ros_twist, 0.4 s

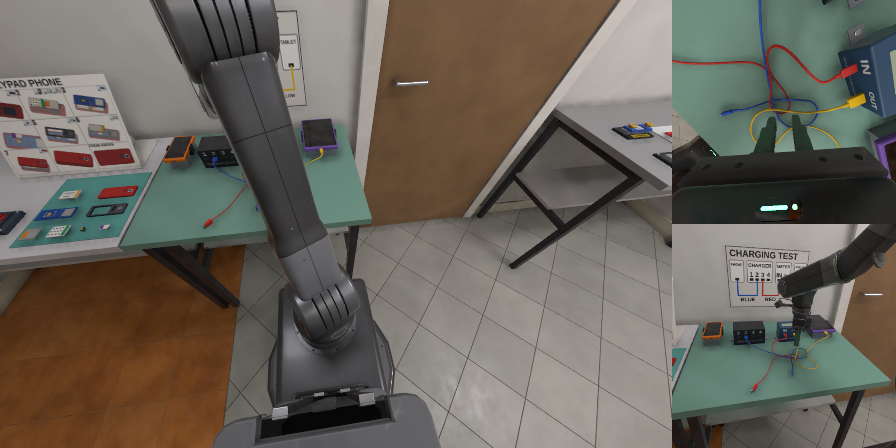R 517 144 917, 1 0 -100, 93 -37 1, 22. Base. Camera -95 -8 1395, 59 -7 -80, -12 -99 0

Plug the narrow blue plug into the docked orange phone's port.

twist: {linear: {x: -0.097, y: 0.038, z: -0.008}, angular: {x: -0.01, y: -0.01, z: 1.57}}
gripper: {position: 0.022}
cmd_vel: {linear: {x: 0.000, y: 0.000}, angular: {z: 0.000}}
